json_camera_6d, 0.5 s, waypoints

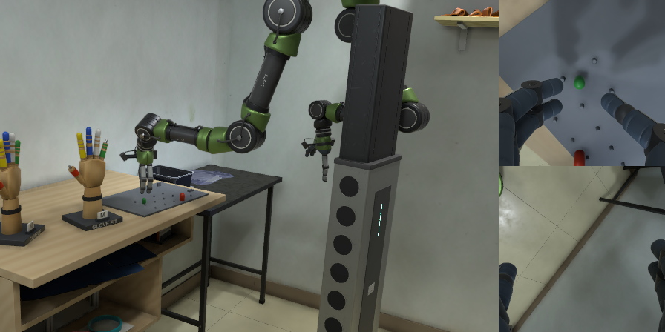R 271 -2 1991, -10 73 67, -31 -66 68, 126, tips 0 -75 146, 12 74 147, -12 74 147. L -372 75 1761, -6 97 22, -38 -23 90, 37, tips 0 28 145, 12 -26 147, -12 -26 147. Base. Camera 552, 7 -97 -22
{"right": {"position": [0.271, -0.002, 1.991], "rotation": [-0.944, 0.142, -0.296, -0.313, -0.664, 0.679], "gripper": 0.126, "thumb": [0.000, -0.075, 0.146], "index": [0.012, 0.074, 0.147], "middle": [-0.012, 0.074, 0.147]}, "left": {"position": [-0.372, 0.075, 1.761], "rotation": [-0.921, 0.027, -0.389, -0.384, -0.226, 0.895], "gripper": 0.037, "thumb": [0.000, 0.028, 0.145], "index": [0.012, -0.026, 0.147], "middle": [-0.012, -0.026, 0.147]}, "base": [0.000, 0.000, 0.000]}

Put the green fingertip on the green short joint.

{"right": {"position": [0.271, -0.002, 1.991], "rotation": [-0.944, 0.142, -0.297, -0.313, -0.664, 0.679], "gripper": 0.126, "thumb": [0.000, -0.075, 0.146], "index": [0.012, 0.074, 0.147], "middle": [-0.012, 0.074, 0.147]}, "left": {"position": [-0.374, 0.104, 1.768], "rotation": [-0.921, 0.026, -0.389, -0.384, -0.227, 0.895], "gripper": 0.020, "thumb": [0.000, 0.019, 0.145], "index": [0.012, -0.018, 0.147], "middle": [-0.012, -0.017, 0.147]}, "base": [0.000, 0.000, 0.000]}
